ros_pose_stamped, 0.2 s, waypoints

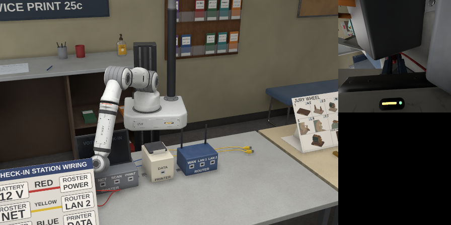R 656 -394 53, 13 -80 -58, -17 56 -81, 11. Base. Camera 1823 -50 920, -91 9 -40, 10 100 1
pose: {position: {x: 0.6560, y: -0.3936, z: 0.0534}, orientation: {x: -0.104, y: 0.882, z: -0.458, w: 0.021}}
gripper: {position: 0.0106}
base: {forward: 0.0000, left: 0.0000, turn_left: 0.000}

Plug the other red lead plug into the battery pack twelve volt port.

pose: {position: {x: 0.6459, y: -0.3974, z: 0.0521}, orientation: {x: -0.100, y: 0.883, z: -0.458, w: 0.014}}
gripper: {position: 0.0000}
base: {forward: -0.0002, left: 0.0000, turn_left: 0.000}
